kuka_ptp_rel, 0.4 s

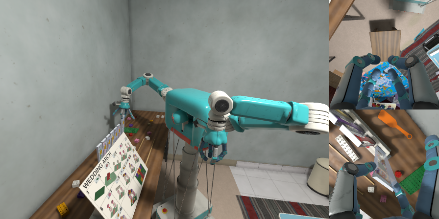R joints 62 106 -66 124 -82 64 -18, 369 -432 227, 19 8 -98, -59 -78 -18, 41, tips 0 -27 123, 84 0 117, 0 27 123, -88 0 116. L joints 60 113 -36 128 -60 95 -89, 284 411 360, 0 0 -100, -62 -79 0, 23, tips 0 18 123, 18 0 123, 0 -18 123, -18 0 123. Torso joints 448. Base. Camera 680 721 710, -49 -80 -33, -86 51 3

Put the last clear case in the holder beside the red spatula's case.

R: PTP_REL {A1 6.12, A2 -10.46, A3 -5.28, A4 -2.11, A5 -6.90, A6 8.80, A7 8.71}
R: GRIP(26.5)
L: PTP_REL {A1 0.08, A2 0.26, A3 0.07, A4 0.17, A5 0.20, A6 -0.05, A7 0.00}
L: GRIP(23.0)
